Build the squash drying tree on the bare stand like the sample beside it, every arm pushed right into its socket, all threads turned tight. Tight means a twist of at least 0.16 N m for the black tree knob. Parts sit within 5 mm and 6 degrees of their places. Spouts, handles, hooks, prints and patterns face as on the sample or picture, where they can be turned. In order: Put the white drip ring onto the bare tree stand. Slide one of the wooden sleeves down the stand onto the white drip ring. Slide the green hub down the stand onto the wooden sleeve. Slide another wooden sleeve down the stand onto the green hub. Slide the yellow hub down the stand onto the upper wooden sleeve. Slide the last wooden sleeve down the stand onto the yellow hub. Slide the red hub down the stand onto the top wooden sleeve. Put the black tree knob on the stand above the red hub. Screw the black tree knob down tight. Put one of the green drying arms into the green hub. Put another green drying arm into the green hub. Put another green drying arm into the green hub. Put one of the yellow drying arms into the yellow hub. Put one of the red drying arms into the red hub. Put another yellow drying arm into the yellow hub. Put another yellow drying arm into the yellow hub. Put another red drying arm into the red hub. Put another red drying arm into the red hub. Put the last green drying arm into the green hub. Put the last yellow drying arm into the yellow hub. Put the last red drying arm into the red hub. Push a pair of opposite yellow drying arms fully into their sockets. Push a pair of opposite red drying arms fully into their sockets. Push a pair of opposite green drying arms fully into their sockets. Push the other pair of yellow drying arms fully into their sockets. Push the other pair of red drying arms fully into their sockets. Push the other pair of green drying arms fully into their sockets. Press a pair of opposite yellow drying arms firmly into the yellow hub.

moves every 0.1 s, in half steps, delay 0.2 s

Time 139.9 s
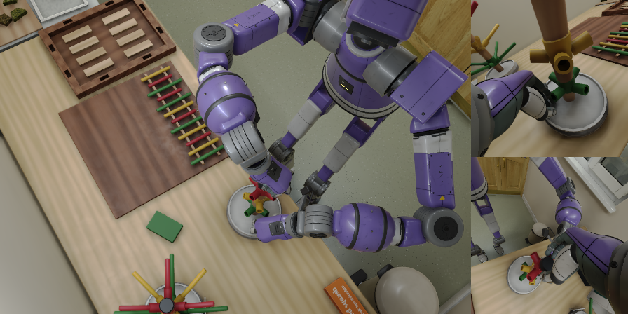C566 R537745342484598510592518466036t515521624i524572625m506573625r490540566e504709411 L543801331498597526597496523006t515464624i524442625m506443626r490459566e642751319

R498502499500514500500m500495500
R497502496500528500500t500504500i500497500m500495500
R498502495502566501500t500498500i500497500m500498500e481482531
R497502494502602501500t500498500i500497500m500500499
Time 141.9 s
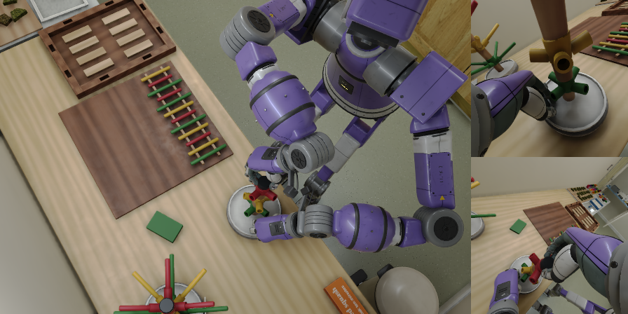C566 R536745342513598485422519560024t514526624i524564625m507565625r490542557e521686403 L543801331498597526597496523006t515464624i524442625m507442625r490459566e642752319

R498500499
hold
R498500499500500500500t503526491i498490497m499488495
R496500498500498500500t501509498i499497499m500496499
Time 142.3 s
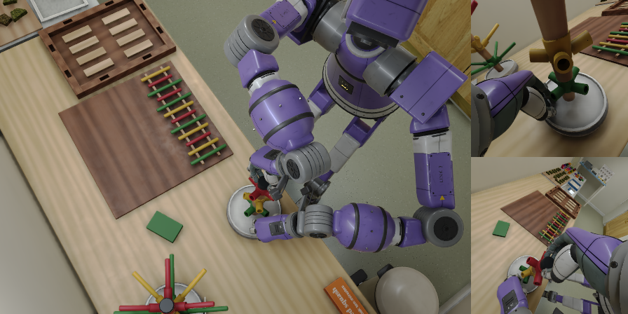C566 R536745342509598483437519576024t514526624i524564625m507565625r490543556e524689400 L543801331498597526597496523006t515464624i524442625m506442625r490459566e642752319

R496500498500496500500t500499500i500501500m500501500
R496500498501486498500t500499500
R497502496499470497500t500499500i500502500m500502500
R497502496499434497500t500499500i500502500m500502500
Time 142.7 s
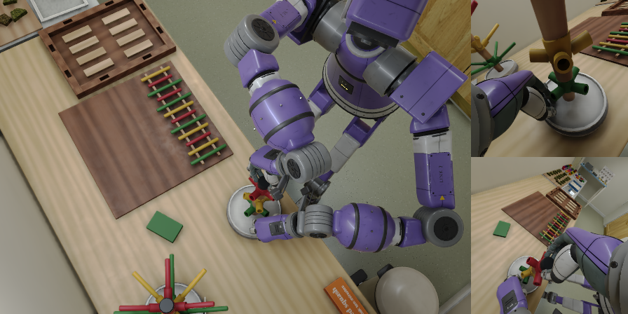C566 R536745343509598484436518574027t514523625i523566625m506566625r490543556e524689400 L543801331498597526597496523006t515464624i524442625m506442625r490459566e642752319

R497502494500400500500t500496499i500506500m500506500r500499502e476470537
R498500495500384500500m500506500r500499505e472466544
R501500494500378500500t501498500m500504500r500497506
R501502494501380498500t501501500m500501500r500498506
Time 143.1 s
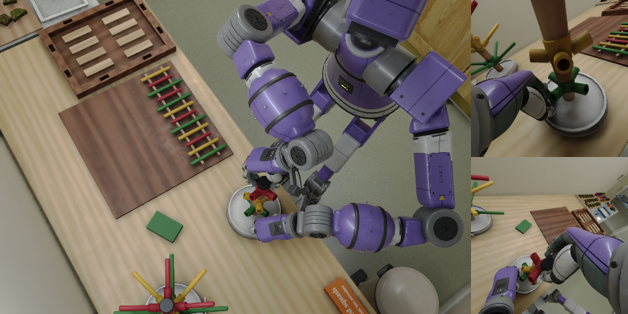C566 R536745342517598491406519529034t514521624i524570625m506571625r490542557e520686404 L543801331498597526597495523006t515464624i524442625m506442625r490459566e642752319

R499502493500378500500r500499505
R500502496500376500500i500501500
R502500496501378498500r500500502
R503500495501380498500r500500501e454542539
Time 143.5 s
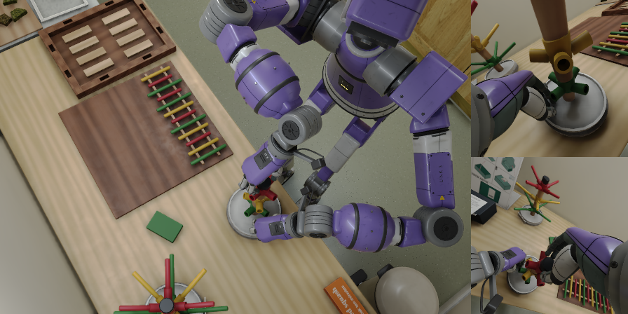C566 R536745342518598508418519446037t515520624i524572625m506573625r490540564e510686414 L543801331498597526597496523006t515464624i524442625m506442625r490459566e642752319

R505502496501378498500
R504502497498376499500
R503504499500378500500
R501502498500378500500e498550478
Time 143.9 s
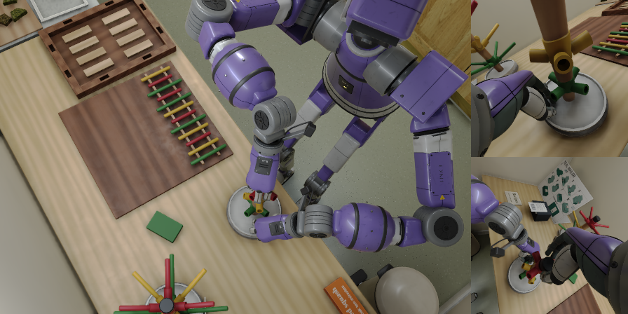C566 R537745342506598519489520403037t515521624i524573625m506573625r490540566e500695422 L543801331498597526597496523006t515464624i524442625m506442625r490459566e642751319

R503502499500376500500
R502502501500376500500e523534453
R501500503500386500500
R500500500500424500500
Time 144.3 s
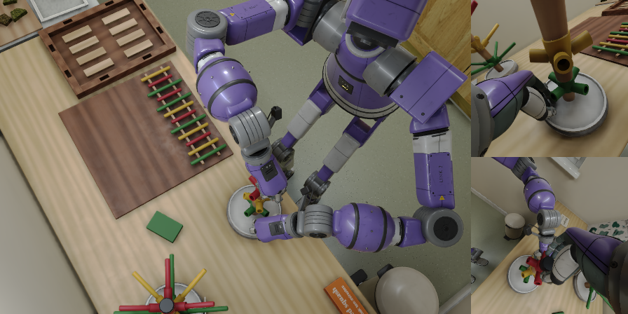C566 R537745342489598516568519430037t515521624i524573625m506573625r490540566e499706418 L543801331498597526597496523006t515464624i524442625m506442625r490459566e642752319

Lm501488506
R499500497500496500500
hold
Rt500502500i500499500m500497500
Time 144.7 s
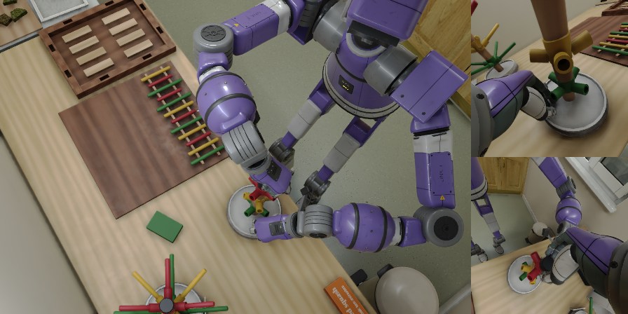C566 R537745342484598510592519466037t515521624i524573625m506573625r490540566e504710411 L543801331498597526597496523006t515464624i524442625m506442625r490459566e642751319

Rt500504500i500496500m500495500
R498502499502506501500
R498502499500514500500t500503500i500496500m500495500 Lm500487506
R499502497500528500500t500498500i500496500m500498500
R498502495500566500500m500501500e480486530
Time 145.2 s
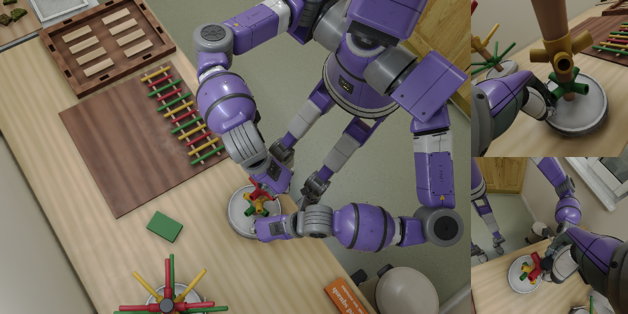C566 R537745342484598511591519463030t515523624i524569625m506569625r490540566e503709411 L543801331498597526597496523006t515464624i524442625m507442625r490459566e642751319

R496502495500600500500i500496500
R493500496500618500500t501501500i500501500m500499500e478456550
R494500494500624500500t501513498i499495499m500492498r500500499e490446540
R496502495500620500500t502526493i498489496m499486495r500500497e504442522
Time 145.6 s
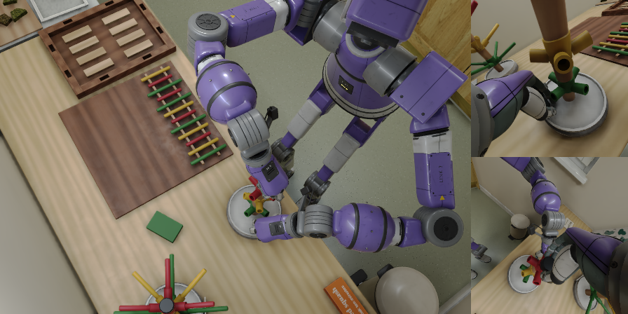C566 R537745342491598518559520421031t515521624i524566625m506569625r490540566e500707417 L543801331498597526597496523006t515464624i524442625m506442625r490459566e642752319

R495502497498620499500t503532489i498484495m499484493
R495500497498622499500r500500497
R494500499500622500500t503531488i498485495m500484494r500500497
R494500499501624498500e546454464
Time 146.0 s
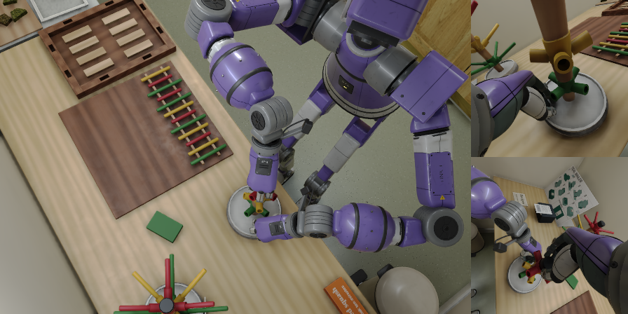C566 R537745342508598518477519405024t516526624i524565625m506566624r490540563e500695422 L543801331498597526597496523006t515464624i524442625m506442625r490459566e642751319

R496500500500624500500m499484494r500500497
R496500500500624500500
R495500502501622498500r500501497e555486448
R496500503501624498500 Lm500487506
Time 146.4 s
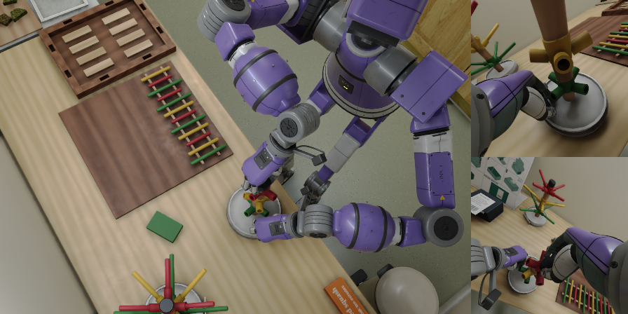C566 R537745342518598505411519457023t516526624i524564625m506566625r490540559e509686416 L543801331498597526597496523006t515464624i524442625m506442625r490459566e642751319

R498500504500622500500
R499500502500620500500t502532487m500485494r500501499e536526453
R499500502501612498500
R500500500501572498500
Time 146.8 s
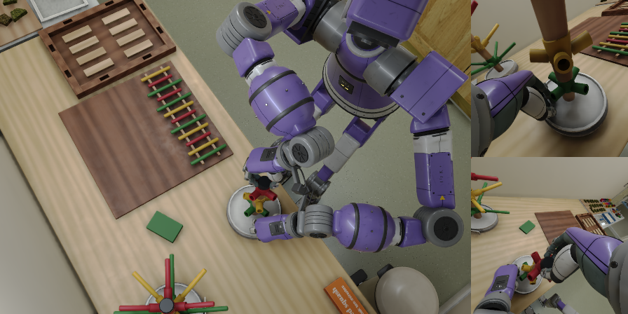C566 R536745342515598488411519542023t516526624i524564625m506565625r490541557e519685405 L543801331498597526597496523006t515464624i524442625m506442625r490459566e642751319

R498500499500530500500t502532488r500501499
Rt501529490i498488497m499486495
Rt501522493i498491498m499489496r500501499
Rt501518495i499493498m500491497 Lm501487506
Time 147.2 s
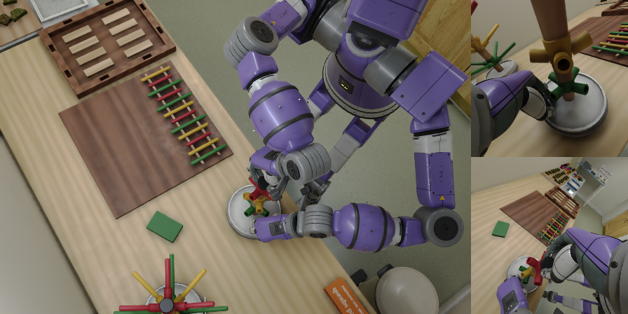C566 R536745342509598484438518576023t515526624i524564625m506565625r490542556e524690400 L543801331498597526597496523006t515464624i524442625m506442625r490459566e642751319

R498500499498496499500t501507499i500497499m500497499
R498500499498492499500t501500500i500500499m501500500r500499501
R497500496499476497500t500499500i500501500m500501500
R496500495501454498500i500502500m500502500
R497500494500420500500t500499500i500502500m500503500e486472527
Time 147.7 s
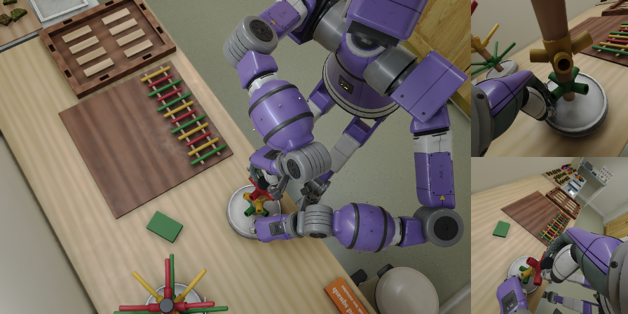C566 R536745343509598483436519575026t515524625i524565625m506566625r490543556e523689400 L543801331498597526597496523006t515464624i524442625m506442625r490459566e642751319

R497502494500394500500t500495499i500506500m500506500r500500501e476464541
R498500495500380500500t500496499m500506500r500499505
R498500495498380499500t500498500m500503500r500499505 Lm500487506
R500502496499380497500t500501500r500499506
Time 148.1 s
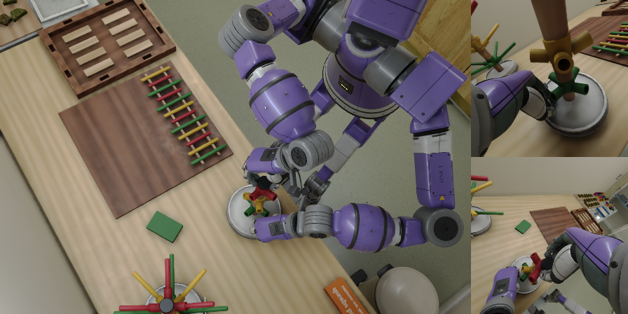C566 R536745342517598491407519531032t516522624i524568625m506570625r490542557e520685405 L543801331498597526597496523006t515464624i524442625m507442625r490459566e642751319

R501502494500380500500i500501500r500499505
R503502495500378500500
R503502495500380500500r500500502
R502502496500380500500e460544533
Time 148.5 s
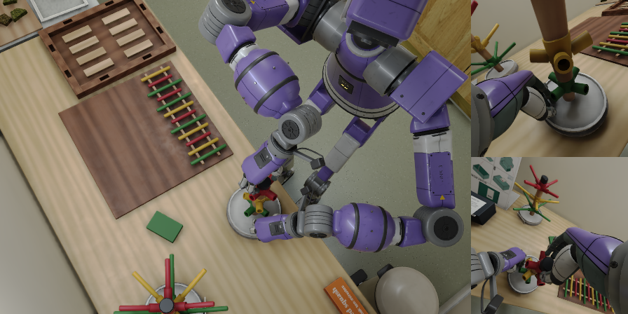C566 R536745342518598507417519448037t515520624i524572625m506573625r490540564e508688416 L543801331498597526597496523006t515464624i524442625m506442625r490459566e642751319

R502502496500378500500
R504500497501378498500
R503502499501380498500
R503502499500378500500e503542477
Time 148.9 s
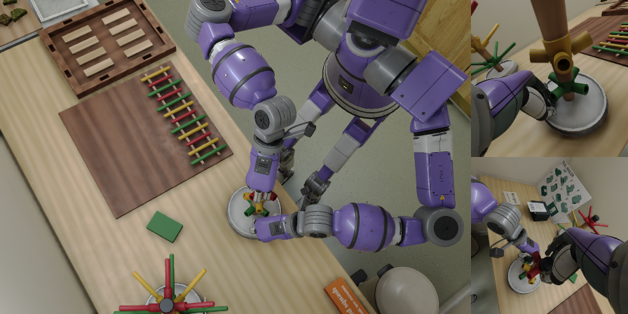C566 R537745342506598518488519403037t515520624i524572625m506573625r490540566e499697422 L543801331498597526597496523006t515464624i524442625m506442625r490459566e643751319

R502502501499376502500
R502502501500378500500
R500502500500386500500e534514448
R500502500500424500500
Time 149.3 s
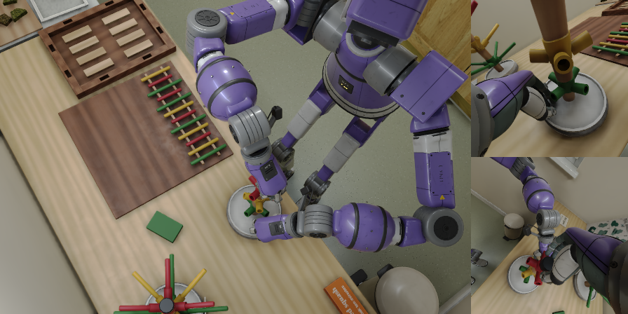C566 R537745342490598516567519429037t515520624i524572625m506573625r490540566e500707417 L543801331498597526597496523006t515464624i524442625m506442625r490459566e642751319

hold
hold
hold
R499502497500502500500t500502500i500498500m500497500
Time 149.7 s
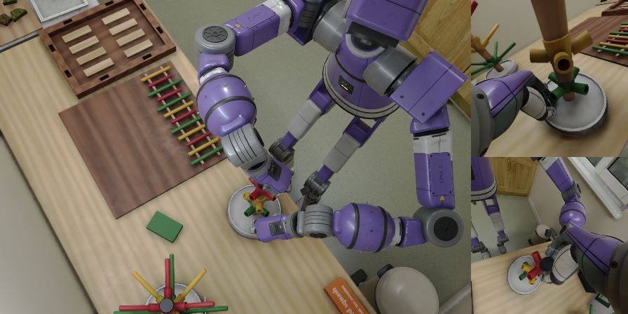C566 R537745343483598508595518474037t515520624i524572625m506573625r490540566e504709410 L543801331498597526597496523006t515464624i524442625m506442625r490459566e642752319

R499502497500506500500t500504500i500496500m500495500
R497502496500514500500m500495500
R497502496500528500500t499503500i500496500m500495500
R497504496500564500500t499498500i500496500m500495500e478486533 Lm501486505
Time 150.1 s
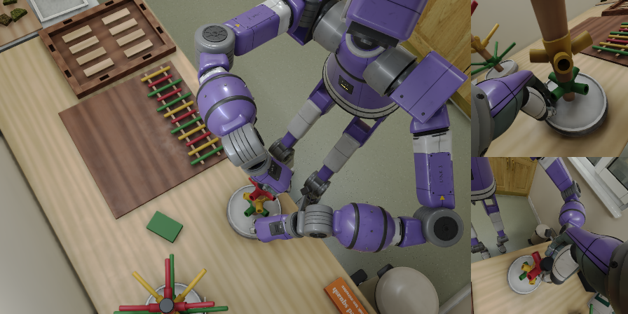C566 R537745343483598509594519472033t516522624i524571625m506570625r490540566e504709410 L543801331498597526597496523006t515464624i524442625m506442625r490459566e642752319

R497506494500600500500m500500499
R496508495500618500500i500496500
R493508496500624500500t501512498i499496499m500494498r500500499e486452544
R493504496500624500500t503525494i498491497m500487496r500500497
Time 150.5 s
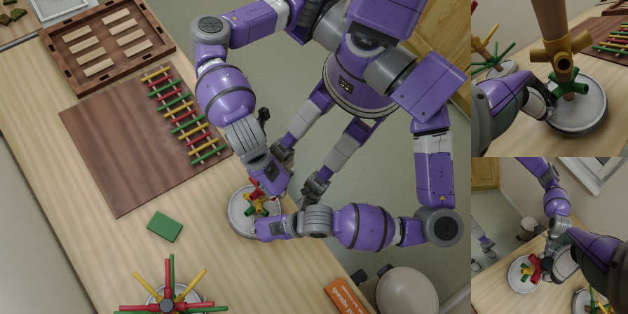C566 R537746342488598515574519435030t514522624i524566625m506567625r490540566e500706416 L544801331498597526597495523007t515464624i524442625m507442625r490459566e643751319

R493504496500624500500t504533489i498486495m499483494
R492504498498622499500t503530489i498486495r500500497e522446498 Lm500488506
R494504499500620500500t502531488i498485495m499483493r500500497e533444486
R494502499501602498500
